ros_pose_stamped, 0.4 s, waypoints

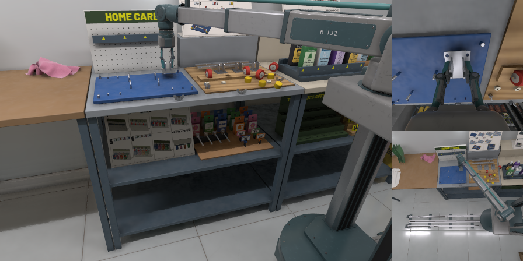R 558 -717 873, 0 0 -100, -100 -3 0, 28. Base. Camera 744 518 1202, -23 -84 -49, -97 25 1
pose: {position: {x: 0.5576, y: -0.7168, z: 0.8729}, orientation: {x: -0.717, y: 0.697, z: 0.001, w: 0.002}}
gripper: {position: 0.0283}
base: {forward: 0.0000, left: 0.0000, turn_left: 0.000}

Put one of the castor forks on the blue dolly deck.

pose: {position: {x: 0.5558, y: -0.7144, z: 0.8669}, orientation: {x: -0.720, y: 0.694, z: 0.001, w: 0.002}}
gripper: {position: 0.0000}
